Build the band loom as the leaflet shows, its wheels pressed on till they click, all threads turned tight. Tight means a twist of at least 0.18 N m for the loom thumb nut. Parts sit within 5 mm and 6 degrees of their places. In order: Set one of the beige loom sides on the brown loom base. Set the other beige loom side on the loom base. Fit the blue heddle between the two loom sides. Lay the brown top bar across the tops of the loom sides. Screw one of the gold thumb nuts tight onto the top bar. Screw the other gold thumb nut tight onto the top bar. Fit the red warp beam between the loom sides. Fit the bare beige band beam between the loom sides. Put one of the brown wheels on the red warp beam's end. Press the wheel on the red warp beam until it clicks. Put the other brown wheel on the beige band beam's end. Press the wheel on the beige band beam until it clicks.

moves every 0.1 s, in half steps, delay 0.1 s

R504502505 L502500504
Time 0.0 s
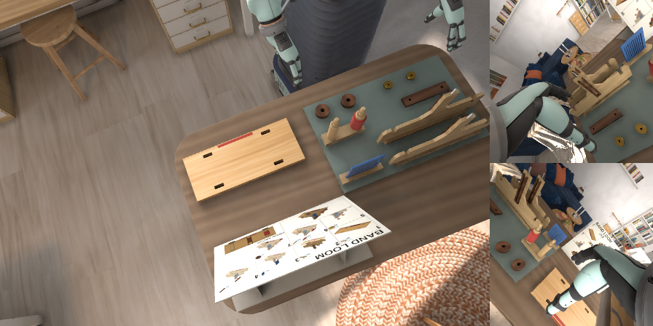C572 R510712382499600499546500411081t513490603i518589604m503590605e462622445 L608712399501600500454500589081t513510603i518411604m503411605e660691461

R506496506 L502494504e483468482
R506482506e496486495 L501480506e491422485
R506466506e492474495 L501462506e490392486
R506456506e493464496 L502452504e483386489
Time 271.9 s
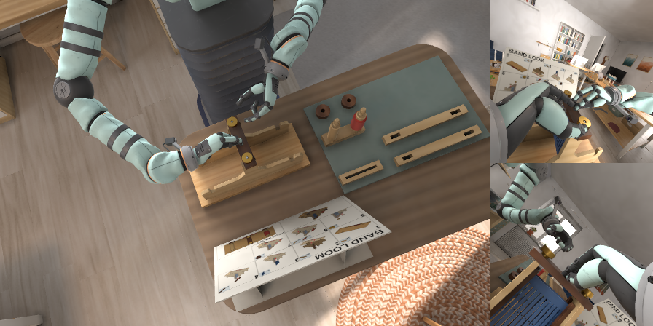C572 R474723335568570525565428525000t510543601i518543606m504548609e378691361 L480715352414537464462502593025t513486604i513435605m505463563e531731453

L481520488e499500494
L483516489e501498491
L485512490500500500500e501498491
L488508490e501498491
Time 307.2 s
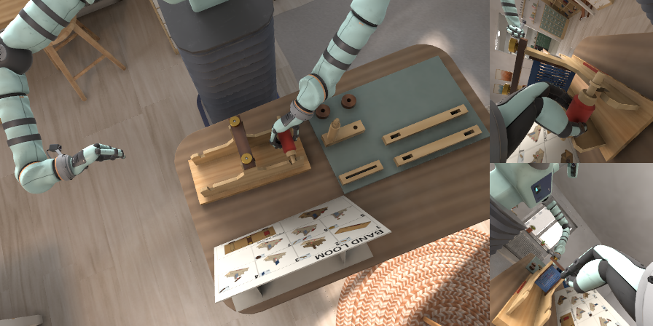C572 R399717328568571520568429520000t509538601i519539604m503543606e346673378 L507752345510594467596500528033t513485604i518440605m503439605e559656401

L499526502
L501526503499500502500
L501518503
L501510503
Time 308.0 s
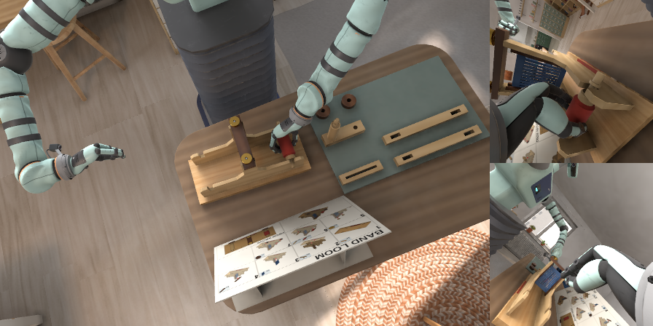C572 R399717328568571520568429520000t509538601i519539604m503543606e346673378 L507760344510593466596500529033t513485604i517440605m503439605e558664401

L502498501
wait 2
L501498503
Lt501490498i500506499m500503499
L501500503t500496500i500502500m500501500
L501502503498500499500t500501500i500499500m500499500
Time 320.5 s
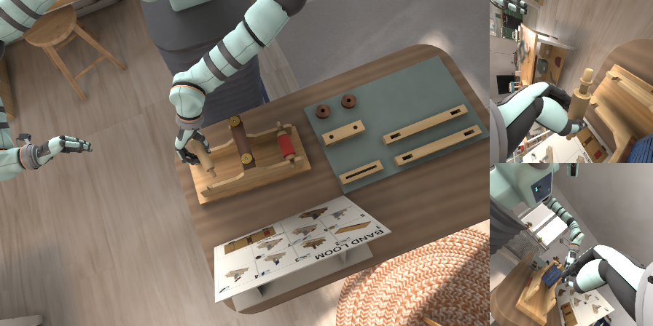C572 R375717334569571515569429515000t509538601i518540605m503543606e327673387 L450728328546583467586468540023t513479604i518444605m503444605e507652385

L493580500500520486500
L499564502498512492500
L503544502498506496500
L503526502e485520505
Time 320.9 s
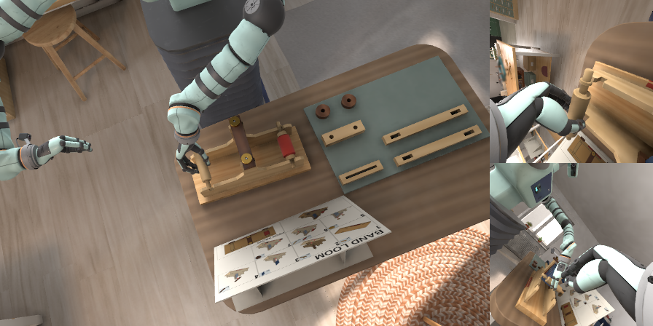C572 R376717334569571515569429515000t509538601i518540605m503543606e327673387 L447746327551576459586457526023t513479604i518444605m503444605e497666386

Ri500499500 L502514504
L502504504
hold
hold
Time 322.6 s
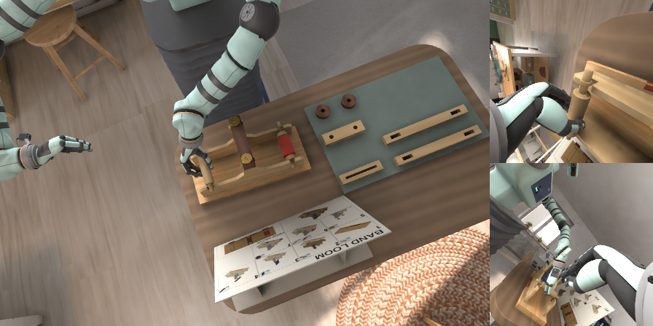C572 R376717334569571515569429515000t509537601i518539605m503543606e327673387 L447755327551575458586456526022t513479604i518444605m503443605e495671388

L501526503e496544514
L503518502e495532511
L502510504e495522508
hold
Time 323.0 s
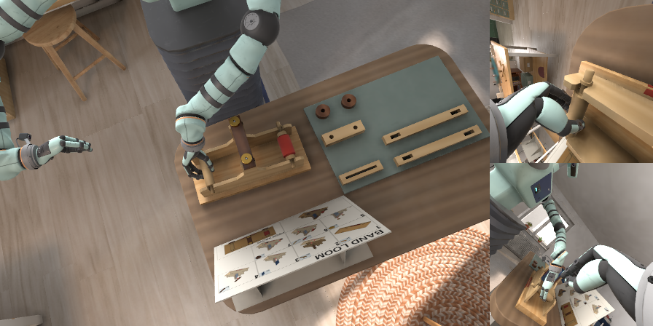C572 R376717334569571515569429515000t509537601i518539605m503543606e327673387 L447760327551575458586456526022t512479604i518445605m503443605e494680390

hold
L501500503
hold
hold
L501496503
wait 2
Ri499499500
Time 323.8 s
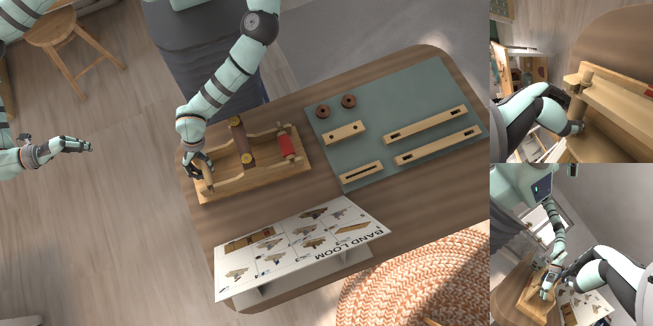C572 R376717334569571515569429515000t509537601i518539605m503543606e327673387 L447761327551575458586456526022t512480604i518445605m503444605e494682391

Lt502489498
hold
hold
hold
Lt502489498
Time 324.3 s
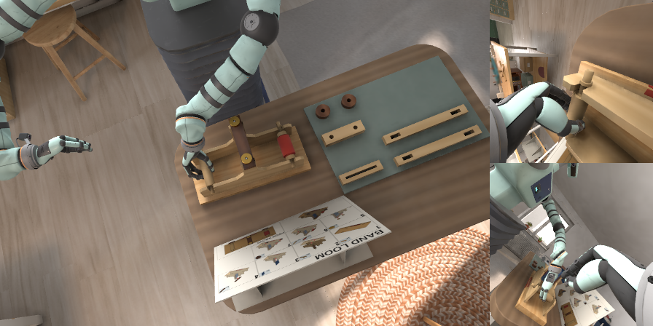C572 R376717334569571515569429515000t509537601i518539605m503543606e327673387 L447761327551575458586456526022t512480604i518445605m503444605e494682391

Lt501495499i500503499m500501500
L502500504497502501500t500501500i500499500m500499500e501510503
Le501512503
L501498503498500499500t500501500i500498500m500498500
L501496503t500502500i500497500m500498500
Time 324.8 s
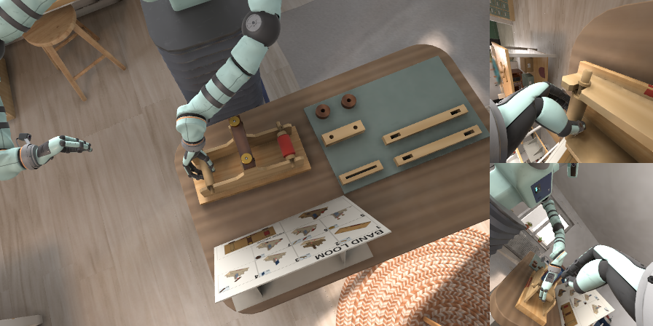C572 R376717334569571515569429515000t509537601i518539605m503543606e327673387 L447761327551575457586456525025t512481604i518444605m503443605e495683391

L500494504t500503500i500496500m500496500
Ri501500500 L496488509502500501500t500509500i500490500m500491500
Rt500499500 L491478513t500513500i500485500m500486500e506500499
L483460520501496503500t500515500i500483500m500484500e513502499
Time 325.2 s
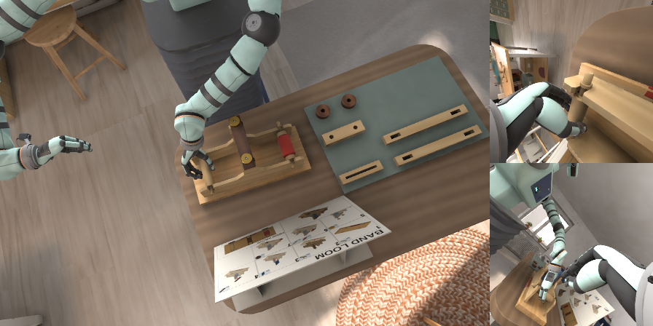C572 R376717334569571515569429515000t509537601i518539605m503543606e327673387 L446760327551575457586456525037t512486605i518438605m503437605e495682391

L478438526501494506500e519488493
L481416530504490512500
Ri499500500 L488398533505484518500t501502500
L507390538509478523500
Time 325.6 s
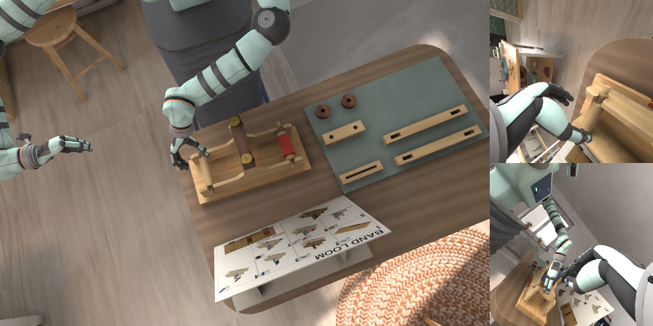C572 R376717334569571515569429515000t509537601i519539605m503543606e327673387 L441745333548579462587462530063t512499605i518423605m503423605e501679389

Ri499499500 L525386540510474528500
L548392543511470531500
L568404546514468530500
L586422548514468530500
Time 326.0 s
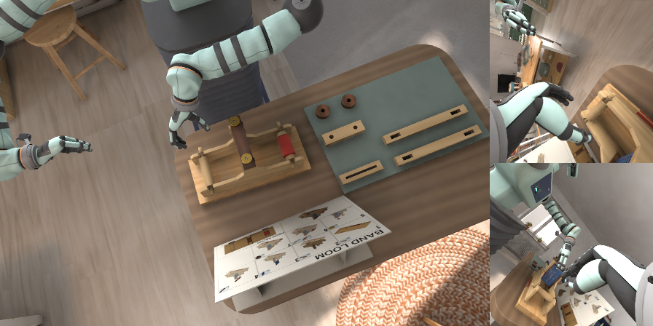C572 R376717334569571515569429515000t509537601i518539604m503543606e327673387 L448722342535591477586478546063t513499605i518423605m503423605e518667388

L601440550514466530500
L611458550515466529500
L616474549514466526500
L621490549513468525500
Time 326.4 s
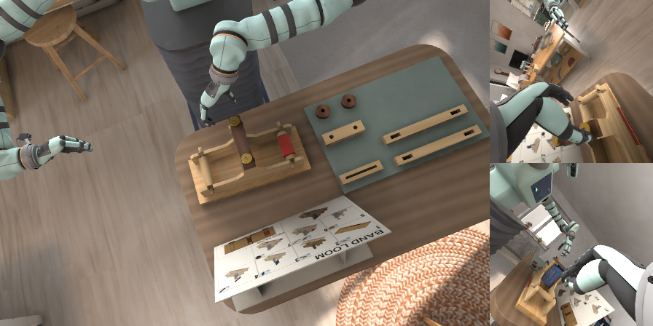C572 R376717334569571515569429515000t509536601i518539604m503543606e327673387 L470710353518598492576491565063t513499605i518423605m503423605e545662399

L622500547511468524500
L623510546509466523500
L622520543510466521500
L621530542510466521500
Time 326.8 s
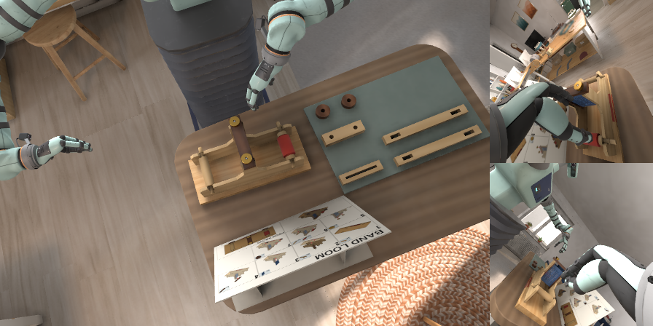C572 R376717334569571515569429515000t509536601i518539604m503543606e327673387 L496711363500600501558499581063t513499605i518423605m503423605e567662422

L617538540508466522500
L615546539506466520500
L612552536506464520500
L606562535506462520500
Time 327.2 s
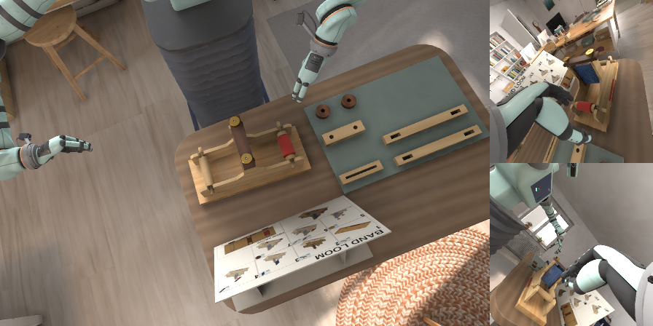C572 R376717334569571515569429515000t509536601i518539604m503543606e327673387 L521721372483598505535502594063t513499605i518423605m503423605e577660448

L598572532505460522500
L586582529502456523500
L574592526502454523500
L554596520502456523500
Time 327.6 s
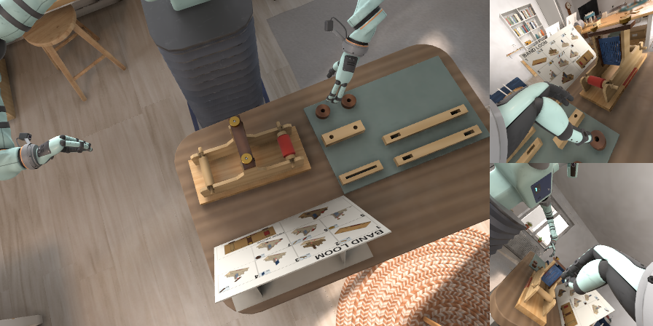C572 R376717334569571515569429515000t509536601i518539604m503543606e327673387 L541738378465593499503502600063t513499605i518423605m503423605e578661462

L532594513500460522500
L510582506499468516500
Rm500498498 L494566501498478511500
L491542499498488506500
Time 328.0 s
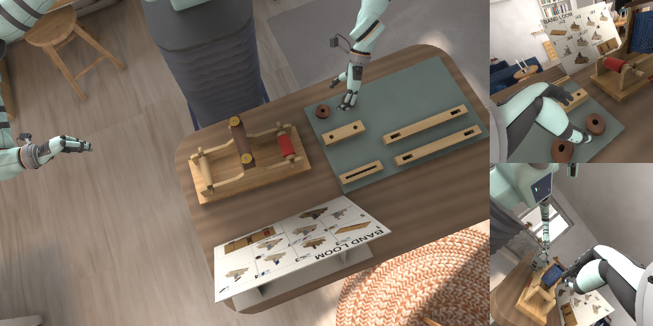C572 R376717334569571515569429515000t509536601i518539604m503543606e327673387 L547757380453587488476500597063t513499605i518423605m503423605e576675466

Rm500498499 L491522499
L494508498500498500500
hold
hold
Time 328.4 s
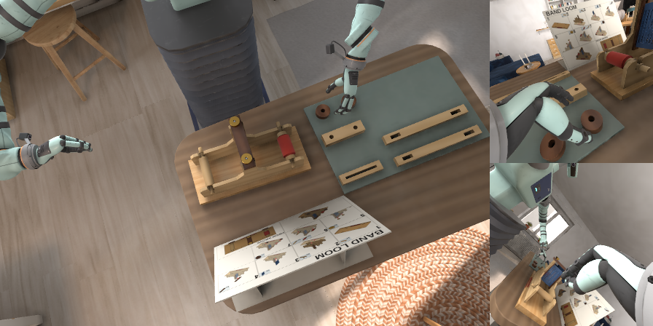C572 R376717334569571515569429515000t509536601i518539604m503543606e327673387 L545762380451586486472499596063t513499605i518423605m503423605e574683467

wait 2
L499498502
L497502501t500499500i500503500m500501500
L496506500t500495500i500505500m500502500
L489514498t500498500i500502501
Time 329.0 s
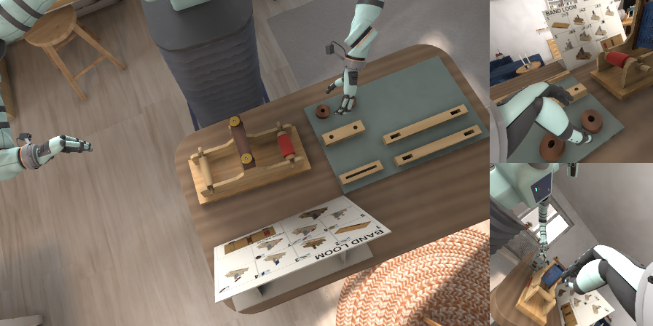C572 R376717334569571515569429515000t509536601i518539604m503543606e327673387 L545763380452586486472500596063t513499605i518423605m503423605e573684467

L483526496t500497500i500502500
L481532497t499500500i500499500
Ri501501500 L481530497
L483524496
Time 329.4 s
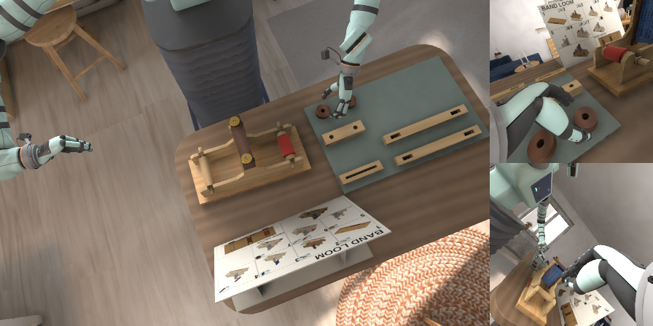C572 R376717334569571515569429515000t509536601i518539604m503543606e327673387 L542768379451586486472500596058t513496605i518427605m503425605e571690467

L489518498
L494510501
hold
hold
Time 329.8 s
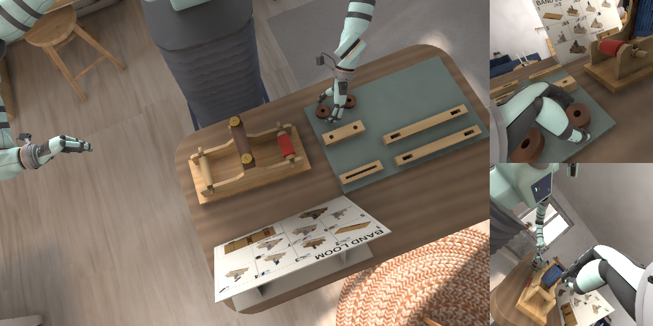C572 R376717334569571515569429515000t509536601i518538604m503543606e327673387 L539773378451586486472500596058t512496605i518426605m503425605e568695466

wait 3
L500498500
hold
L499498502
L499498502
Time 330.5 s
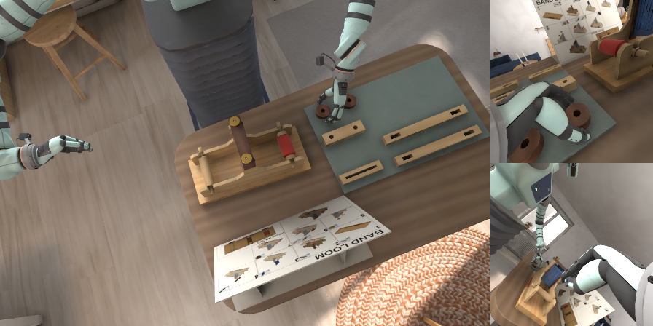C572 R376717334569571515569429515000t509536601i518538604m503543606e327673387 L539773378452586486472500596058t512496605i518426605m503425605e568695466

hold
Lt500498500i500504500m500503500
Lt500496500i500506500m500505500
Li500506500
Lt500496500i500506500m500505500
Ri500501501 Lt500496500i500505500m500505500
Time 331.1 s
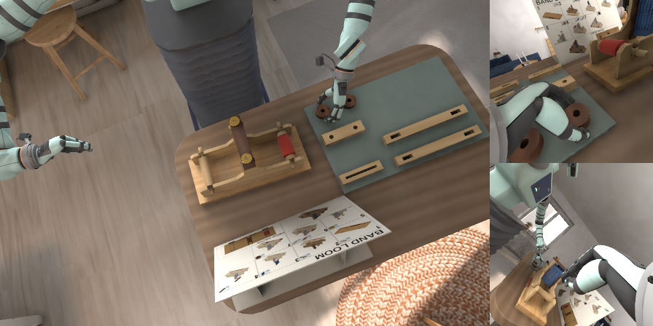C572 R376717334569571515569429515000t509536601i518538604m503543606e327673387 L539773378452586486472500596051t512494605i518431605m503429605e568696466

Lt500496500i500505500m500505500
Lt500496500i500505500m500505500
Lt500501500i500500501m500505500
Lt500501500i500499500m500504500
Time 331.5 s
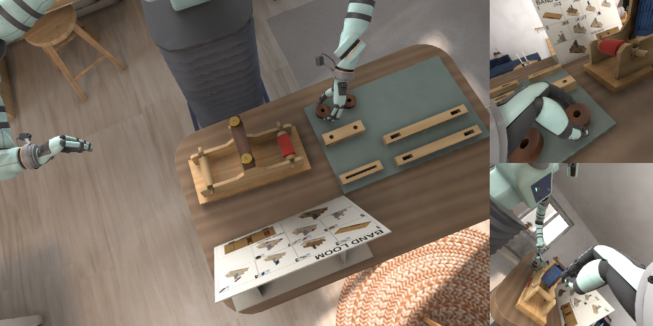C572 R376717334569571515569429515000t509536601i518539604m503543606e327673387 L539773378452586486472500596043t512490605i518435605m503434605e568696466

Lm500504500
Lt500497500i500502499m500499500
Lt501491499i500506499m501500500
Lt501485498i500509499m500502499
Lt501485498i500509499m500504499
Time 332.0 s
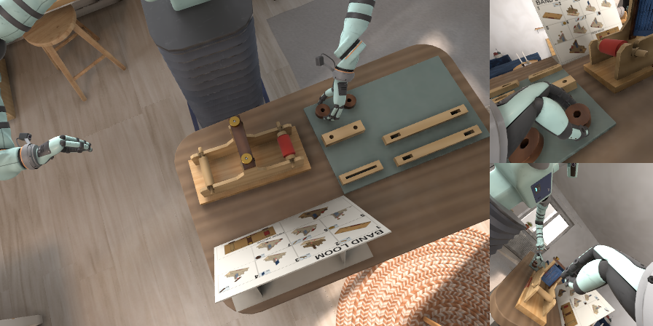C572 R376717334569571515569429515000t509536601i518539604m503543606e327673387 L539773378452586486472500596041t513490604i518436605m503436605e568696466

Li499511499m500506499
Li499511498
Lt501486498
hold
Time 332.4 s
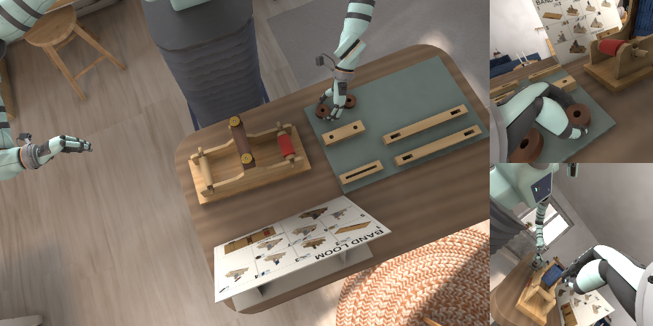C572 R376717334569571515569429515000t509536601i518539604m503543606e327673387 L539773378452586486472500596039t513489604i518437605m503437605e568696466

hold
R512502508494502501500t500499501i500501500m500499499 L501490503
R526510515489504502500t500494501i500505501m500503499 L499482502
R547520523482506503500t499488502i500511502m500508500 L498468503496504495500
R567532533473508504500t499487502i501513502m500510500 L495454504493510488500
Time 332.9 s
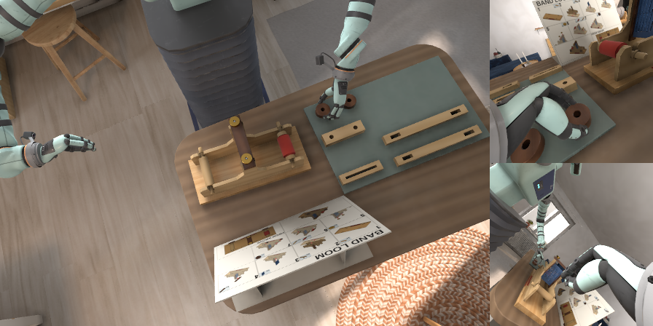C572 R379718335569572511570431517000t509536601i518540604m503543606e326673389 L539772378452586486472500596039t513489604i518437605m503438605e568695467

R581538540468510506500t500491501i500509500m501507500 L488448507489516481500
R589544543463510505500t502496501 L479446510484524473500
R592546542463510505500t502499501 L470450514481528466500
R594546542463510505500t502501501i499501500m500501500 L463458514479532463500
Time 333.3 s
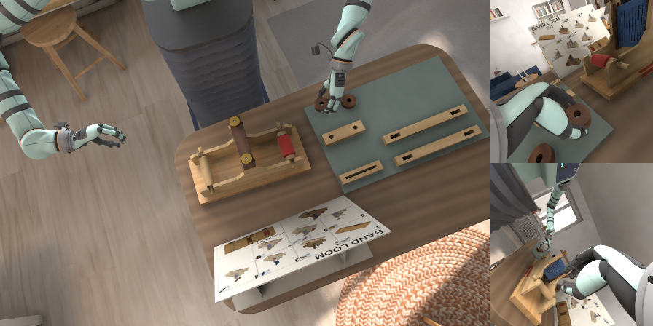C572 R396728342566574489574439527015t509524603i519551605m503552605e322675395 L537761379463592484485511598039t513489604i518437605m503438605e569693472

R593546543462512507500t502501500 L455468514477534462500
R592546542462512507500t502501500 L450476515476532463500
R593548543462510507500 L444486516476532463500
R593548543462510507500t501501500 L443492515477532462500
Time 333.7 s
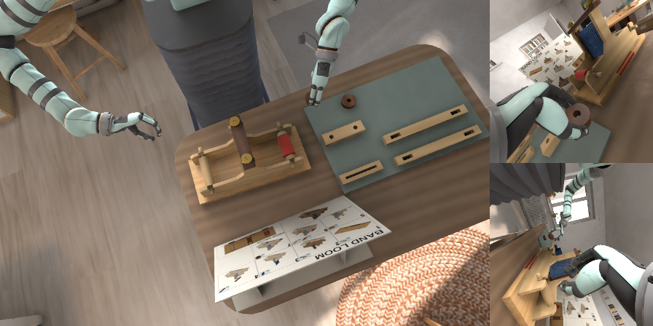C572 R416739350560571463579451536015t511525604i518552605m503553605e324686399 L528754382486596474515528595039t513489604i518437605m503438605e567696478

R593546543463512505500 L441498514479532463500
R593548543463512505500t501501501 L440502512477532462500
R593548543462510507500 L442506508477532462500
R593548541462510507500 L446510503477532462500
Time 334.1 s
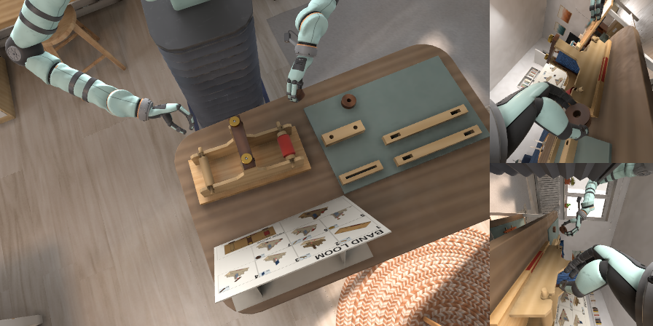C572 R437750359553559440584465541015t512526604i518552605m503553605e333703402 L515754384506591458547534581039t513489604i518437605m503438605e561703481

R585542538468510506500 L449512498477532462500
R571536534472508506500 L453514496480530461500
R551526524481506504500 L459514490480530461500
R529514514489504502500 L468512484478532460500
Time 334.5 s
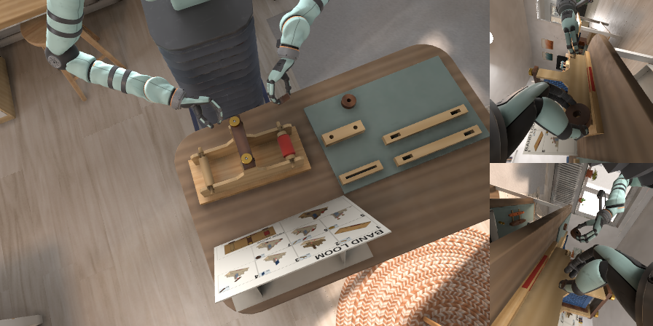C572 R455759366546544423589480542014t512526605i518552605m503553605e348720410 L504757383520578440574528561039t513489604i518437605m503438605e556710479

R512506508 L476512475480530461500
L484510469481528464500
L494506465483524470500
L500504467488518478500
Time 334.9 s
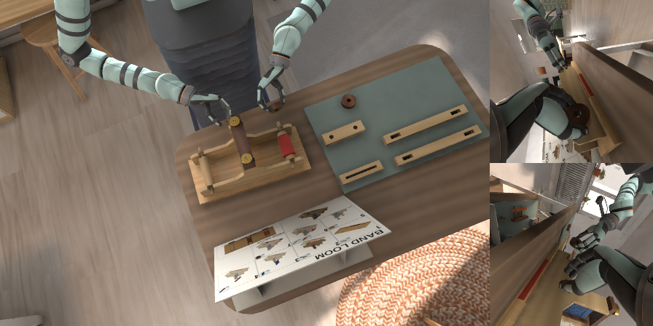C572 R459761368544541420590483541014t512526605i518552605m503553605e353724414 L499759377525559423592510538039t513489604i518437605m503438605e555712471

L502502475493512486500
L503498485
L502496494
L500496500500500500500t500485498
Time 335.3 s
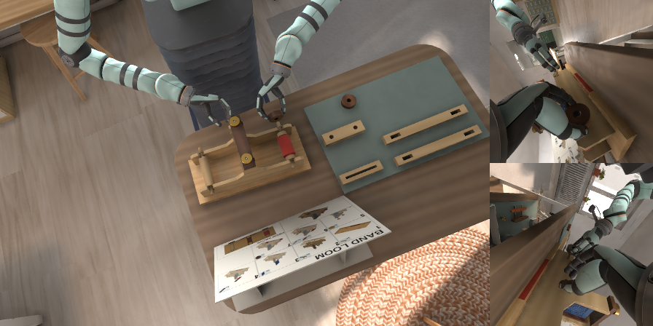C572 R459761368544541420590483541014t512526605i518552605m503553605e353724414 L499760371524551418596502529039t513489604i518437605m503438605e556712465

hold
hold
L501498498498500499500
L502498494497500498500
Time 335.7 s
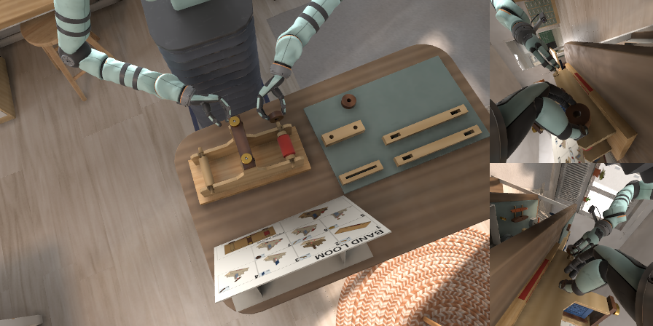C572 R459761368544541420590483541014t512526605i518552605m503553605e353724414 L499760371524551418596502529039t512489604i518437605m503438605e556712464

L501498491495500497500
L501498487494500498500
L503498485
L504498486
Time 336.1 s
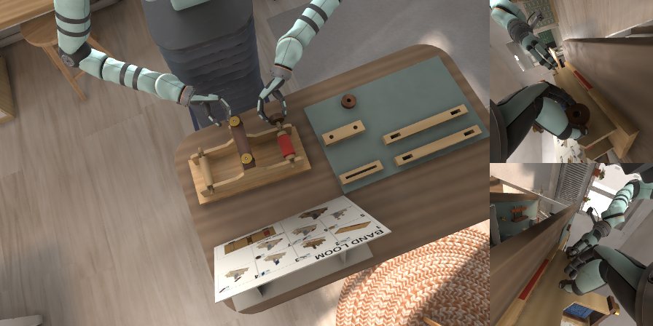C572 R459761368544541420590483541014t512526605i518552605m503553605e353724414 L500760368525548416596501529039t512489604i518437605m503438605e555713464

L503496488
L502496489
hold
hold
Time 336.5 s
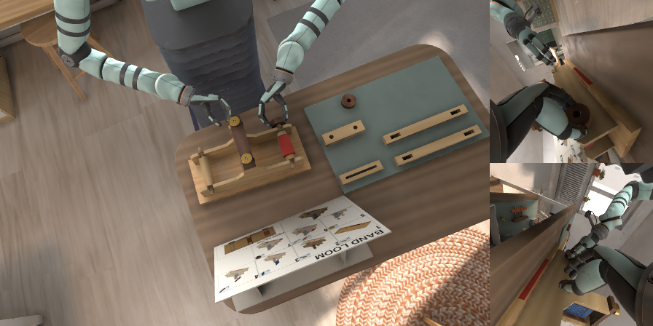C572 R459761368544541420590483541014t512526605i518552605m503553605e353724414 L501760365525548416596501529039t512489604i518437605m503438605e555713462

hold
L501498503498500499500t500493499i500505499m500502499
Lt501500500i500501500m500501500
R500498500502500501500 L499496502498500499500t500501500i500499500m500499500
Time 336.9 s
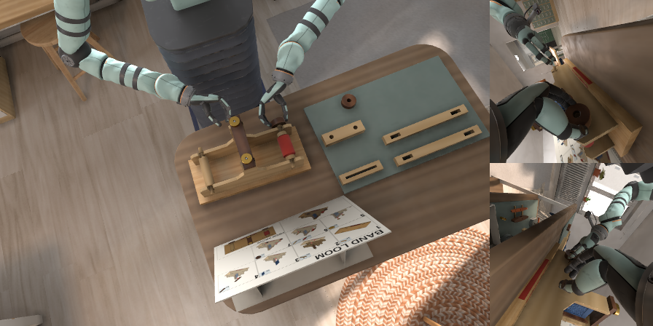C572 R459761368544541420590483541014t512526605i518552605m503553605e353724414 L501760365525547415596501529039t512489604i518437605m503438605e554713462

Lt500501500i500498500m500498500
Lt500501500i500497500m500497500
L499498502t500502500i500497500m500497500
L497498508502500501500t500507500i500491500m500490500
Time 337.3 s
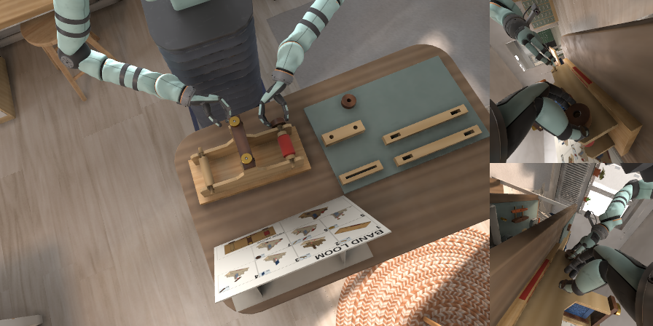C572 R459761367544542421590483541014t512526605i518552605m503553605e353723412 L501760365525546415596501529043t512491604i518435605m503436605e554713462

L494496517t500507500i500491500m500490500
L493492533505502503500t500504500
L496488547510504506500
R507496504503496502500 L506478554517508514500
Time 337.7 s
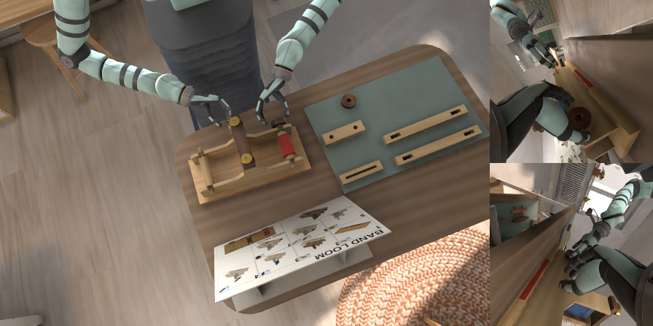C572 R459761367544542421590483541014t512526605i518552605m503553605e353723412 L500760369524549416596502528059t512497604i518426605m503426605e555712465

R516496508508494503500 L520466553526512522500i500499500
R530498512517492506500 L540456533534514529500
R542498515524488511500 L558452509539516532500
R549498520527486513500 L571452482542518534500
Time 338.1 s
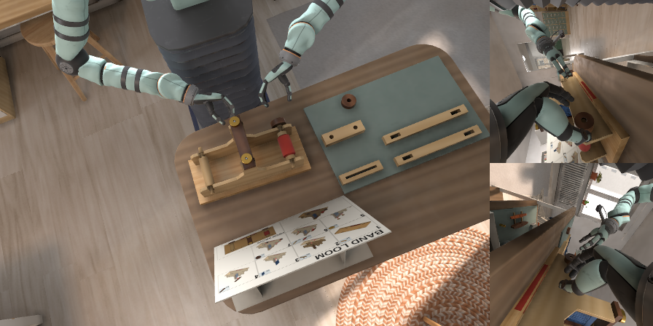C572 R463761370546548425588482543014t512526605i518552605m503553605e354720402 L504754380509566426597512522060t512497604i518425605m503425605e568695464

R553498525526486512500 L579456458544516535500e529360402
R554496527521490509500 L578468441542514534500e501406398
R553494529515494507500 L568486435542514534500e482452395
R555492528505498503500 L548508433542514534500e463502391
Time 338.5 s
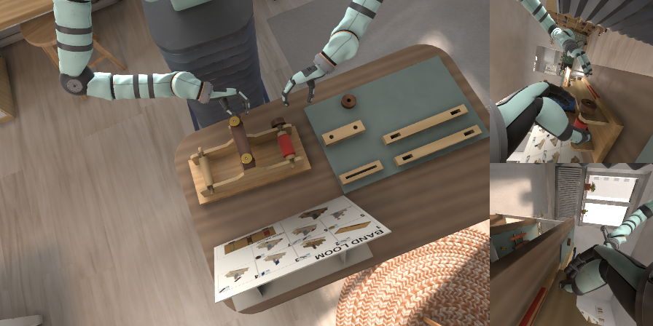C572 R475762375547564440586481548014t512526605i518552605m503553605e366713383 L519747373480585451593532517060t512497604i518425605m503425605e575668445

R558494525497502498500 L527528436540514530500e447546394
R559494516485506493500 L507542448534512524500e435566408
R555496507476512489500 L489548462526508519500
R549498494471514486500e544548569 L478546479514504511500
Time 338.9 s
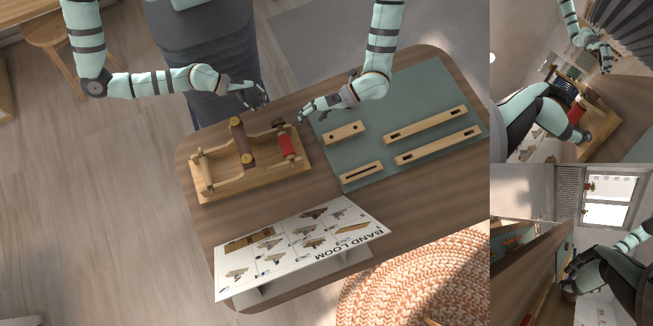C572 R489761379547562438586482547014t512526605i518552605m503553605e378718385 L526752360456587480586548520060t512497604i518425605m503425605e565675423

R541498481468514487500e539540568 L474540493506502506500
R528500475476512489500e531528551 L477532499
R517502473485508493500 L480526501
R508500477492504497500 L486518500
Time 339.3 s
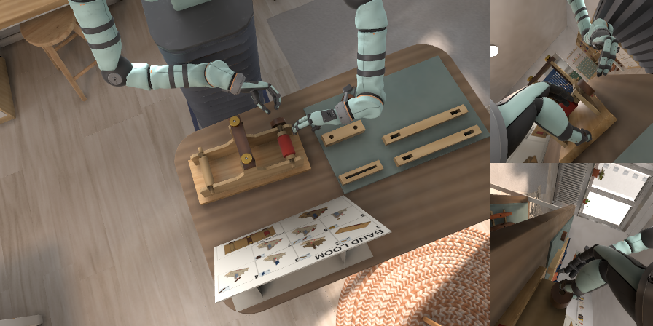C572 R498761375545544422589483542014t512526605i518552605m503553605e387726398 L522762357449585488583552521060t512497604i518425605m503425605e554686416

R503498485 L491510499
R500496493 L493502500
hold
L498496503
